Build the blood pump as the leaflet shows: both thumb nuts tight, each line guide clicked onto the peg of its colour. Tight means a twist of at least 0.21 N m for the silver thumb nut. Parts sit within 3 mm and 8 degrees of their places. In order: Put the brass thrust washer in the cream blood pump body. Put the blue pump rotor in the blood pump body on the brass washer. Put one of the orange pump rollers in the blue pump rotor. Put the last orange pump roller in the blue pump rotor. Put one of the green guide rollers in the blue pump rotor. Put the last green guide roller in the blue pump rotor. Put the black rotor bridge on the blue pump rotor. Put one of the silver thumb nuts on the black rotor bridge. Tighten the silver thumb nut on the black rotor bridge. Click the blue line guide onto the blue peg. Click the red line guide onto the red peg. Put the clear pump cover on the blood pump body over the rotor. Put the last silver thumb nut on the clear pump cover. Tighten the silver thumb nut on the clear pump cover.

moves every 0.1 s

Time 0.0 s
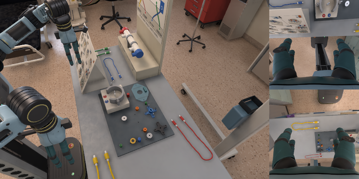C551 R440630293500600500469500595112t519434631i519566631m481566631r481434631e389577236 L424625401500600500531500405112t519566631i519434631m481434631r481566631e371602446

R499499500t500498499i500501499m500499500r500501500 L499500500
Rt500487494i500512495
Rt500484492i500514493m500486504r500514504
R498500500t500487493i500513493m500485504r500515504
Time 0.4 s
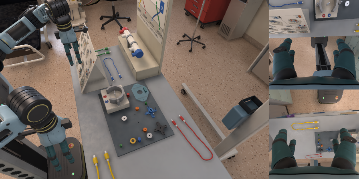C551 R440630293500600500469500595112t519421625i519576627m481560633r481440633e389577236 L424625401500600500531500405112t519566631i519434631m481434631r481566631e371602446

Ri500509495m500485504r500515504
Ri500505497m500485503r500515503 L498499500
Rm500485502r500515502
Rm500486501r500514501
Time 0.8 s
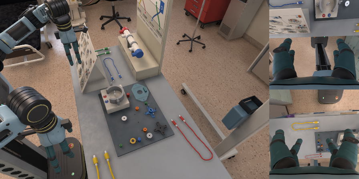C551 R440630293500600500469500595112t519418623i519582623m481542637r481458637e389578236 L424625401500600500531500405112t519566631i519434631m481434631r481566631e371602446

Rm500489500r500511500
Rm500492500r500508500
Rm500494499r500506499
Rm500495499r500505499
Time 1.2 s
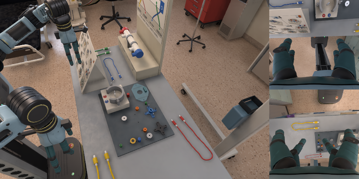C551 R440630293500600500469500595112t519418623i519582623m481532636r481468636e389578236 L424625401500600500531500405112t519566631i519434631m481434631r481566631e371602446

Rm500496499r500504499
Rm500496499r500504499
Rm500496499r500504499
Rm500496498r500504498
Rm500496498r500504498
Rm500496498r500504498
R498499501m500496498r500504498
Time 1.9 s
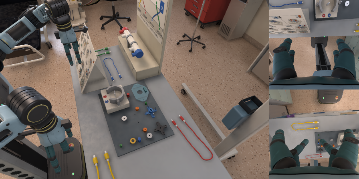C551 R440630293500600500469500595112t519418623i519582623m481524633r481476633e389578236 L424625401500600500531500405112t519566631i519434631m481434631r481566631e371602446

Rm500496498r500504498
Rm500496498r500504498
R498499500
hold
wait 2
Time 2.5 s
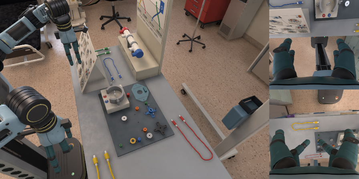C551 R440630293500600500469500595112t519418623i519582623m481520631r481480631e389577236 L424625401500600500531500405112t519566631i519434631m481434631r481566631e371602446

B500500505
B500499514
B501498523
B501497532
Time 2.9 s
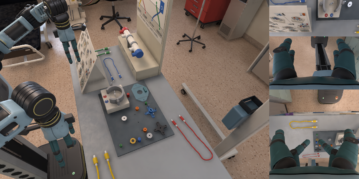C551 R442630298500600500465500594112t519418623i519582623m481520631r481480631e393577238 L421624405500600500535500406112t519566631i519434631m481434631r481566631e367602447

L499500501 B501497540
B501496548
B502495555
B502495562
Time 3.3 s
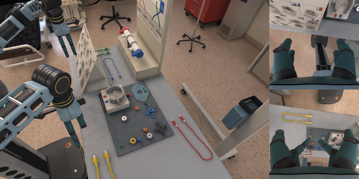C551 R447630314500600500451500587112t519418623i519582623m481520631r481480631e407577246 L410625417500600500549500413112t519566631i519434631m481434631r481566631e352602450

B502495568
B502494573
B503494577
B503494580
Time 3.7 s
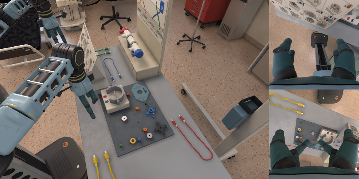C551 R450630339500600500433500574112t519418623i519582623m481520631r481480631e426577263 L392625431500600500567500426112t519566631i519434631m481434631r481566631e329602450

B503493582
B502493583
B502493583
B503494581
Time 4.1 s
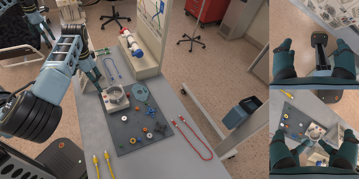C551 R448630366500600500417500556112t519418623i519582623m481520631r481480631e442577287 L368625441500600500583500445112t519566631i519434631m481434631r481566631e302602444

B503494579
B502494576
B502494572
B502494567
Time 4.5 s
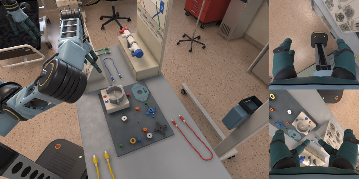C551 R439630390500600500407500536112t519418623i519582623m481520631r481480631e452577312 L345625446500600500593500464112t519566631i519434631m481434631r481566631e280602434

B502495560
B502496554
B501496546
B501497538
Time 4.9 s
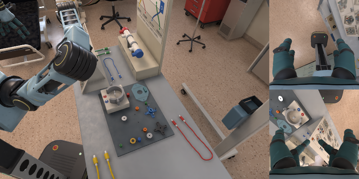C551 R431630405500600500402500521112t519418623i519582623m481520631r481480631e455577331 L329625446500600500598500479112t519566631i519434631m481434631r481566631e266602423

B501498530
B501498521
B500499511
hold
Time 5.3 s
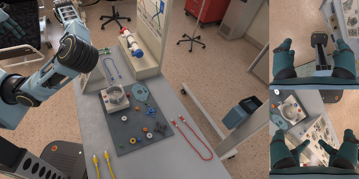C551 R427630410500600500401500516112t519418623i519582623m481520631r481480631e456577339 L324625445500600500599500485112t519566631i519434631m481434631r481566631e260602418

hold
hold
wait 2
R500500499
R503501498500501499500
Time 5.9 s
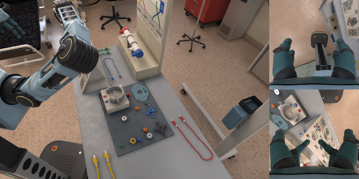C551 R427630410500600500401500516112t519418623i519582623m481520631r481480631e456577338 L324625445500600500599500484112t519566631i519434631m481434631r481566631e260602418

R510503497500503499500e498498496
R521505496500506498500e497496492
R532508494500509496500e495494487
R544510490500512495500e494493482
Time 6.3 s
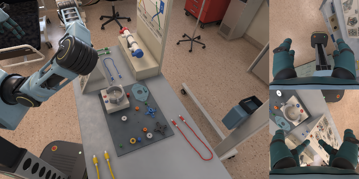C551 R433632409502600500402502521112t519418623i519582623m481520631r481480631e455577336 L324625445500600500599500484112t519566631i519434631m481434631r481566631e260602418

R555513484500514494500e493493477
R565515476500517494500e492494471
R571517467500520494500e491496466
R576519456501522495500e489498462
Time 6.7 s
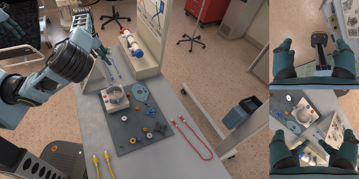C551 R452637403507600499408507538112t519418623i519583623m481520631r481480631e453576327 L324625445500600500599500484112t519566631i519434631m481434631r481566631e260602418

R576521446501523496500e488501459
R573525436501524497500e488505457
R566529429501523499500e488509457
R556533426500522501500e489512459
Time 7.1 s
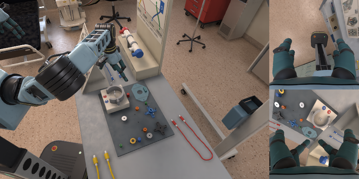C551 R476644385508600499420507560112t519418623i519583623m481520631r481480631e450577313 L324625445500600500599500484112t519566631i519434631m481434631r481566631e260602418

R545537426500521502500e489515461
R533538430500519503500e490517465
R522538437501516504500e490517468
R513535446501513504500e491516474
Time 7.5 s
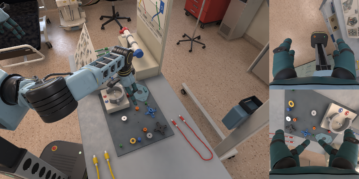C551 R489656363504600500435503576112t519418623i519583623m481520631r481480631e447583301 L324625445500600500599500484112t519566631i519434631m481434631r481566631e260602418

R506529458500510504500e493513480
R502521470500507503500e496510487
R500512483
hold
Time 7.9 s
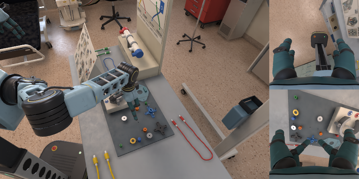C551 R491664352500600500442499581112t519418623i519583623m481520631r481480631e445586295 L324625445500600500599500484112t519566631i519434631m481434631r481566631e260602418

hold
hold
hold
R501499495500502500500
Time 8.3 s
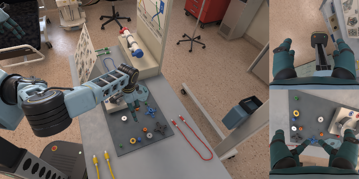C551 R490665352500600500442500582112t519418623i519583623m481520631r481480631e445586295 L324625445500600500599500484112t519566631i519434631m481434631r481566631e260602418

R503501490500503500500
R507510483500505500500
R510520477500507500500
R512532469500510499500
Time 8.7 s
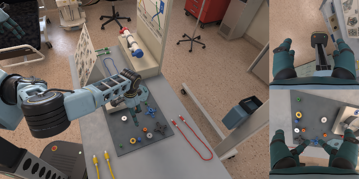C551 R493669346499600500447500585112t519418623i519583623m481520631r481480631e444587294 L324625445500600500599500484112t519566631i519434631m481434631r481566631e260602418

R512540463500512499500
R506543460500512499500e500509494
R499543460499512499500e498508492
R491540462499512499500
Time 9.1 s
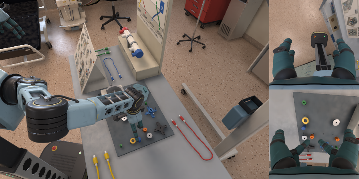C551 R495683334500600500459500591112t519418623i519583623m481520631r481480631e444589293 L324625445500600500599500484112t519566631i519434631m481434631r481566631e260602418

R486536466499511500500
R486530472500509500500
R488525478500507500500
R491521484
